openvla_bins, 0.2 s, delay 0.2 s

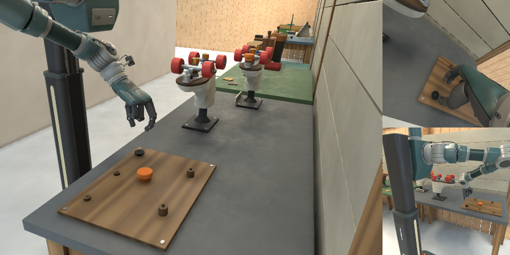R -152 -10 862, 0 92 38, 90 17 -39, 40, tips 15 19 125, 23 75 125, 6 75 125, -10 40 66, -22 39 60. Base. Camera 1199, 5 -92 -40

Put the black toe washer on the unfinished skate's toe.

128 133 130 128 127 127 107 128 128 128 128 128 128 128 128 128 128 128 128 128 128 128 128 128 128
